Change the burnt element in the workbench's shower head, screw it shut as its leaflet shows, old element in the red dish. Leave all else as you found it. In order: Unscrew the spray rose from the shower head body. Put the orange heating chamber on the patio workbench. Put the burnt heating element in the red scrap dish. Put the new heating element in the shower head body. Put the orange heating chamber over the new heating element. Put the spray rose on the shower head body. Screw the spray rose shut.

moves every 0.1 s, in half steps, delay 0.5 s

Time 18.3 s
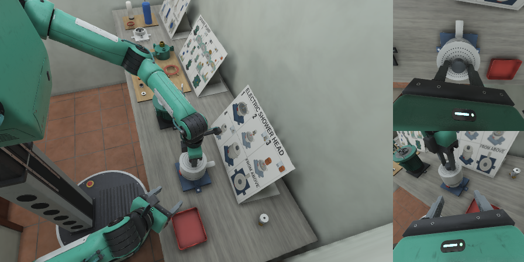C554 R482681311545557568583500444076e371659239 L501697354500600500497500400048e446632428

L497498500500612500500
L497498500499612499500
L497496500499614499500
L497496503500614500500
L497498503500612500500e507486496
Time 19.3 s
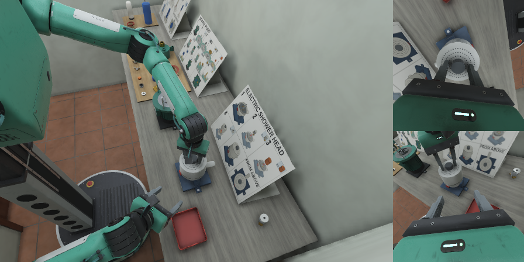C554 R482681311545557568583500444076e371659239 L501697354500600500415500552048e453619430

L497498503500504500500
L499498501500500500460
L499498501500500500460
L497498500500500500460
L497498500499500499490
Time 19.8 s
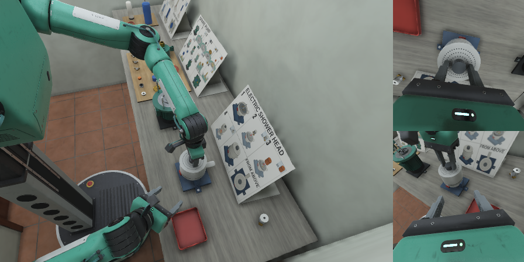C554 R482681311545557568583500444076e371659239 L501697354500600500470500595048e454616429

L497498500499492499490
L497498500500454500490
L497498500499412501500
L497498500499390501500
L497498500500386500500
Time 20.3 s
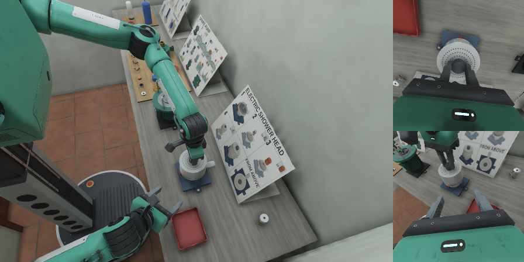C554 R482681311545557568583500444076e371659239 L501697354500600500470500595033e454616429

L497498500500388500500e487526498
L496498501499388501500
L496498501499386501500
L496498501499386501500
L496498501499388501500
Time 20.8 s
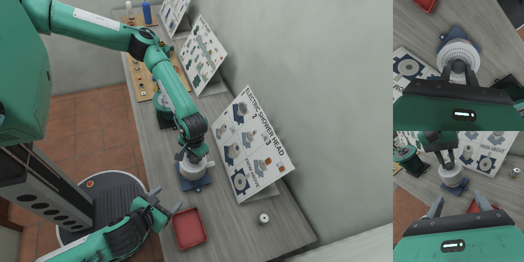C554 R482681311545557568583500444076e371659239 L501697354500600500408500540033e453619429

L496498501499388501500
L496496501499388501500
L496496501499388501500
L496496501499386501500e482534489
L494496500499386501500
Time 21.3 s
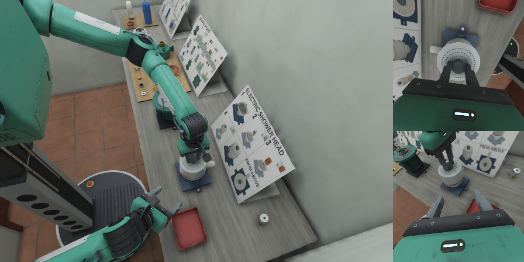C554 R482681311545557568583500444076e371659239 L502697354501600500414501450033e450625429

L494496500499388501500
L494496500499388501500
L494496500499388501500
L496496498497388500500
L496496498497388500500
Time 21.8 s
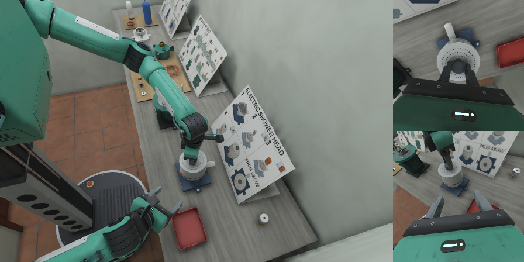C554 R482681311545557568583500444076e371659239 L502697354501600501500501400033e446632427

L496496498497388500500
L497496500497386500500
L497498500497394500515e476532476
L497498500497434500500
L497498500497476500500
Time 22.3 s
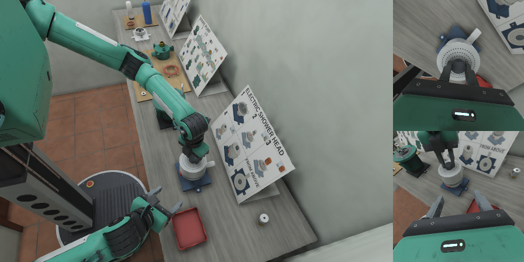C554 R482681311545557568583500444076e371659239 L501696354500600501586500450033e441640424

hold
hold
hold
hold
L497496500500546500500
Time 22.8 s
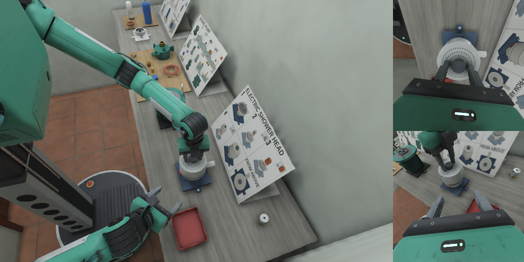C554 R482681311545557568583500444076e371659239 L501696353500600500598500519048e437645420

L497498500501592499500
L499498501500612497500
L497498503499614499500
L497496503500614500500
L497498500500612500500
L497498500500612500500
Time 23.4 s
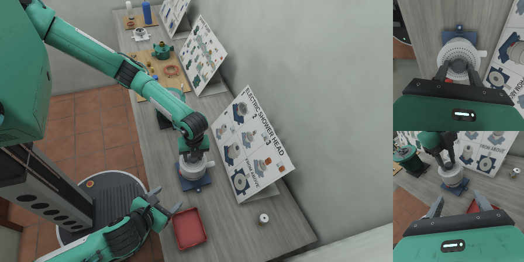C554 R482681311545557568583500444076e371659239 L501696353500600500599500486048e439643422

L499498501499612499500e515476508
L497496503499612499500
L496498501500614500500
L499496501500614500500
L499498501499612499500
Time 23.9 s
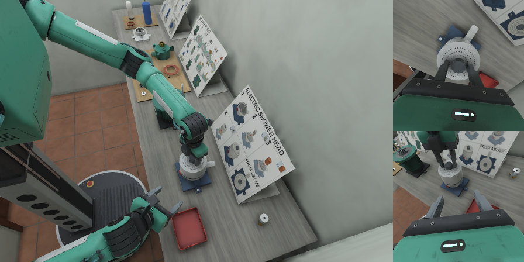C554 R482681311545557568583500444076e371659239 L501696353500600500538500407048e445634427

L497498503499612499500
L496498501500612500500
L497498500500612500500e510482499
L499496501499614499500
L497498503500614500500
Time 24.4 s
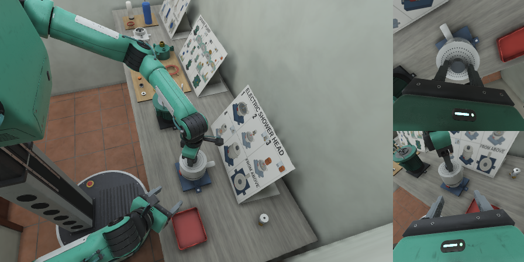C554 R482681311545557568583500444076e371659239 L501696353500600500447500415048e449627429

R499498501 L499496501500612500500
L497498500500612500500
L499498501499612499500
L496498501499614499500
L496498501500614500500
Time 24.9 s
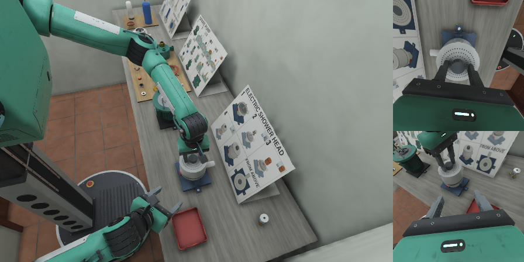C554 R482681311545557568583500444076e371659239 L501696354500600500401500513048e452621430

L497498503500612500500
L499498501500604500500
L499498501500566500500
L497498500500526500500
hold
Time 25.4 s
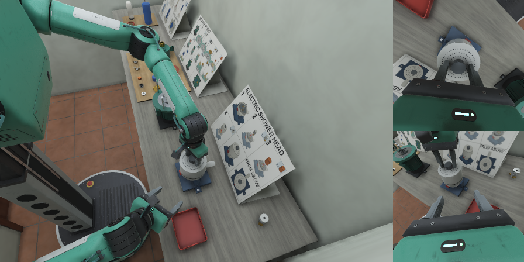C554 R482681311545557568583500444076e371659239 L501696354500600500452500588048e454615430

L496496501500500500460
L497498503500498500460
L499498501500498500464
L497498500499500499500
L497498500499492499500
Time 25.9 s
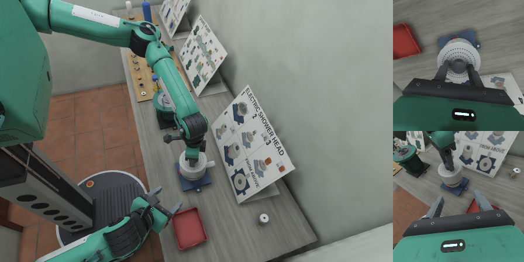C554 R482681311545557568583500444076e371659239 L501696354500600500511500599048e455613429

L497498500500454500500e494514500
L497498500500412500500
L497498500499392501500
L497498500499386501500
L497498500499386501500
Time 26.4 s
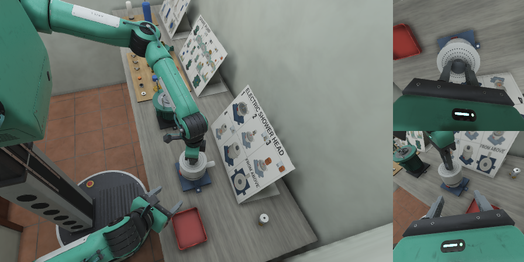C554 R482681311545557568583500444076e371659239 L501696354500600500509500600033e455613429

L497498500499388501500
L497498500499388501500
L496498501499388501500e487526498
L496498501499388501500
L496498501499386501500
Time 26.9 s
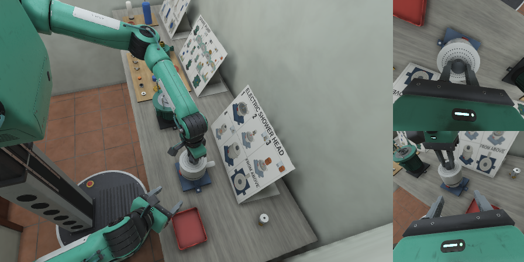C554 R482681311545557568583500444076e371659239 L501696354500600500432500574033e453617430

L496496501499386501500
L496496501499388501500
L496496501499388501500
L494496500499386501500e485532492
L494496500499386501500
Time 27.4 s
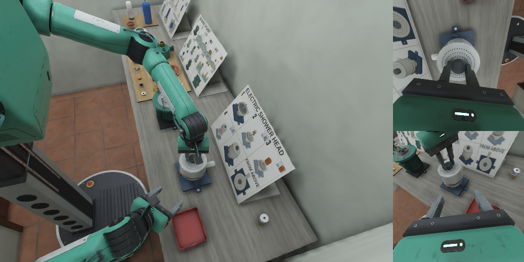C554 R482681311545557568583500444076e371659239 L502696353501600500402501479033e451623429

L494496500499388501500
L494496500499388501500
L494496500499388501500
L494496500497388500500
L493496498497388500500
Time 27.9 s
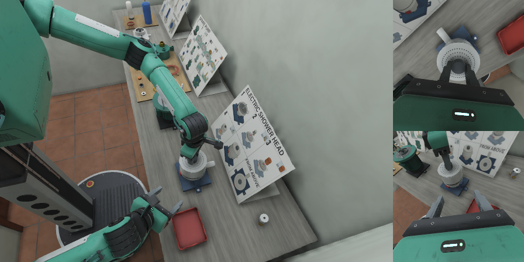C554 R482681311545557568583500444076e371659239 L502696354501600501470501405033e447630428

L493496498497388500500e477534481
L494496497497388500500
L496496498497388500500
L496498498497394500515
L496498498497432500500
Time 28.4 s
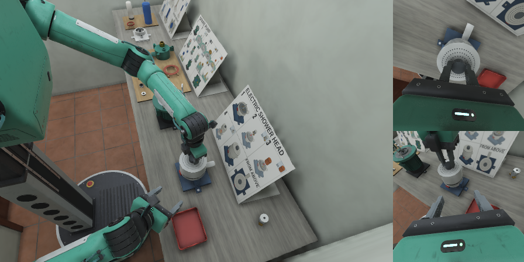C554 R482681311545557568583500444076e371659239 L502696354500600501567501426033e443637426

hold
hold
L499498501
hold
hold
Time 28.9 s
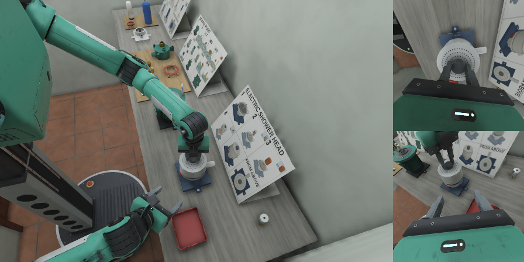C554 R482681311545557568583500444076e371659239 L501696353500600500599500515048e437645421

hold
L497498500500546500500
L497498500500592500500
L500496503499612499500
L498498504499612499500
L497498503499612499500
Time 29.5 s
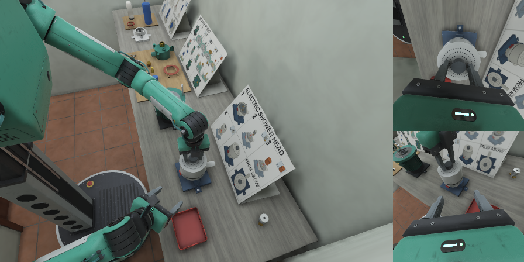C554 R482681311545557568583500444076e371659239 L501696353500600500598500519048e437645421

L497498500499614499500e517474509
L497496500501614499500
L496498501501612499500
L497498503499612499500
L497498503497612500500
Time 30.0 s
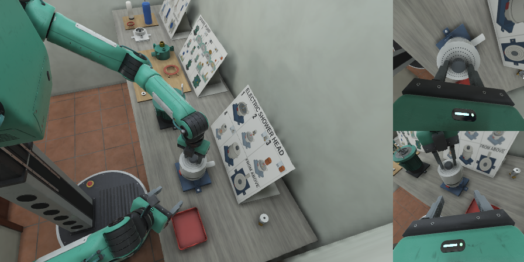C554 R482681311545557568583500444076e371659239 L501696354500600500579500439048e443637426

L499496501500614500500
L499496501500614500500
L497498500499612499500
L497498503499612499500e510482502
L497498503499612499500
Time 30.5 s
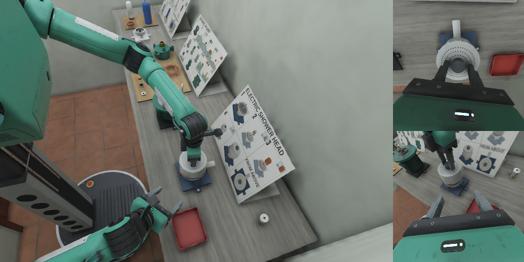C554 R482681311545557568583500444076e371659239 L501696353500600500487500401048e447629429

L497498503500612500500
L497498500500614500500
L499496499499614499500
L499498501499612499500
L497498503500612500500
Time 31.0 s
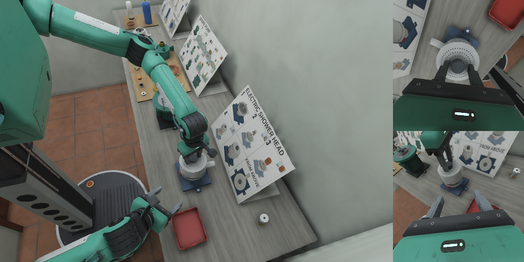C554 R482681311545557568583500444076e371659239 L501696354500600500404500472048e451623430

L496498501500614500500
L499498501499614499500
L497498503500612500500e504488499
L499498501500604500500
L497498500500566500500
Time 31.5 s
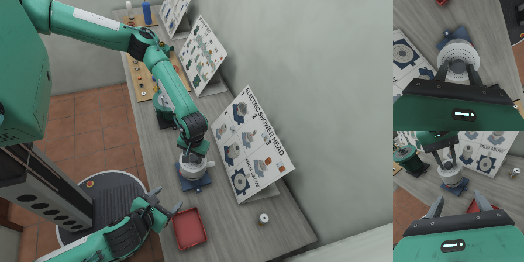C554 R482681311545557568583500444076e371659239 L501696354500600500420500561048e454617430

L497498500499526499500
hold
L497498503500500500460
L497498503500498500460
L499498501500498500460
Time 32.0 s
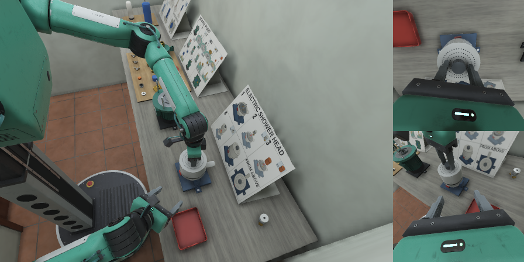C554 R482681311545557568583500444076e371659239 L501696354500600500506500600048e455613429

hold
L497498500500492500500
L497496500500454500500
L497496500500412500500
L497496500500392500500
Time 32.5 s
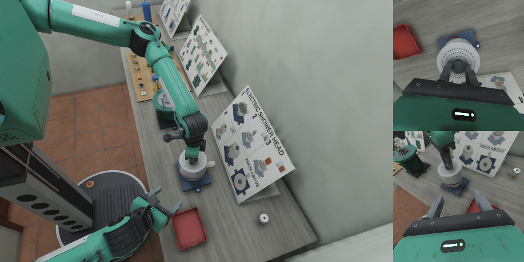C554 R482681311545557568583500444076e371659239 L501696354500600500511500599033e455613430

L497496500500388500500
L497496500501388501500
L497496500500386503500e492524494
L497494500500386503500
L496494501499388501500
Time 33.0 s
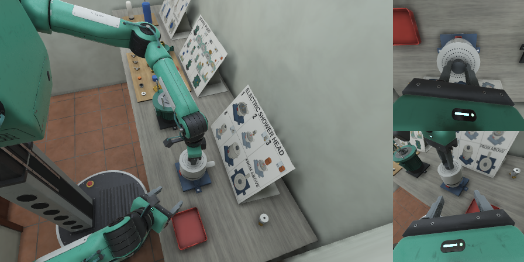C554 R482681311545557568583500444076e371659239 L501696354500600500468500595033e454615430

L496494501499388501500
L496494501500388503500
L496494501500386503500
L496494501500386503500e488526492
L496494501499388501500
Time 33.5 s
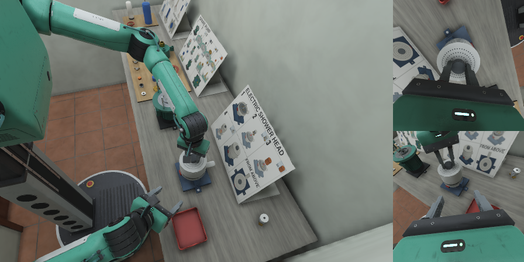C554 R482681311545557568583500444076e371659239 L501696354501600500400501510033e452620430

L494494500499388501500
L494494500499388501500
L494492500497388503500
R496498501 L494492500497388503500e482532489
L494492500499386501500e479534486
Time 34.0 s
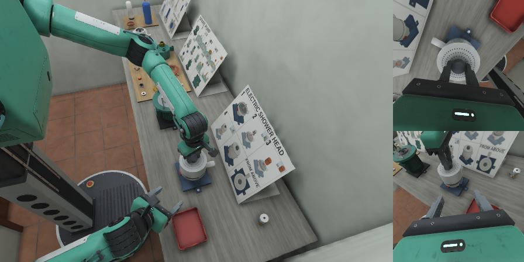C554 R482681311545557568583500444076e371659239 L502696354501600500434501425033e449626429

L494492500499386501500
L494492500499388501500
L496492498499388501500
L496492498497388500500
L496492498499388501500
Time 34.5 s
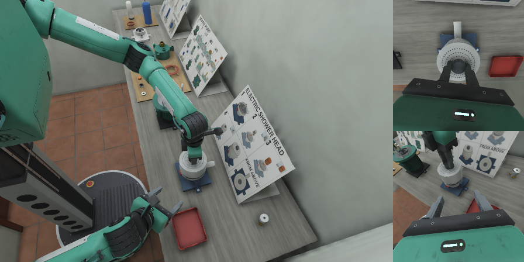C554 R482681311545557568583500444076e371659239 L502695354500600501541501409033e445634427

L497498500499394501500
L497500503500432500500
L497498503
hold
hold
